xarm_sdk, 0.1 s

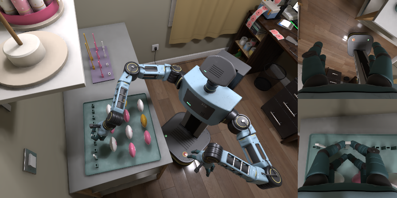R 661 -298 127, 53 -32 -79, -51 -86 0, 6, tips 19 -10 131, 19 12 131, -19 6 130, -19 -5 130. L 345 223 140, 0 0 -100, 0 -100 0, 112, tips 19 66 131, 19 -66 131, -19 -66 131, -19 66 131. Base. Camera 715 155 1157, -38 -35 -86, -72 70 3
right.set_servo_cartesian([661.3, -298.2, 126.7, -179.8, -38.2, -31.1])
right.set_gripper_position(48)
right.move_thumb(18.9, -10.1, 130.8)
right.move_index(18.6, 12.4, 131.1)
right.move_middle(-18.6, 5.5, 129.9)
right.move_ring(-18.6, -5.4, 129.8)
left.set_servo_cartesian([344.8, 223.3, 139.8, 179.9, 0.1, 0.0])
left.set_gripper_position(850)
left.move_thumb(18.6, 66.1, 131.0)
left.move_index(18.6, -66.1, 131.0)
left.move_middle(-18.6, -66.1, 131.0)
left.move_ring(-18.6, 66.1, 131.0)
base.move(0.0, 0.0, 0.0)

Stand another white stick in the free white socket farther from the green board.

right.set_servo_cartesian([618.8, -347.9, 132.0, -180.0, -37.5, -29.9])
right.set_gripper_position(0)
right.move_thumb(18.9, 0.8, 126.1)
right.move_index(18.6, -6.9, 122.2)
right.move_middle(-18.6, -9.3, 121.9)
right.move_ring(-18.6, 9.4, 121.7)
left.set_servo_cartesian([344.7, 223.0, 139.9, 179.9, 0.1, 0.0])
base.move(0.0, -0.1, 0.0)
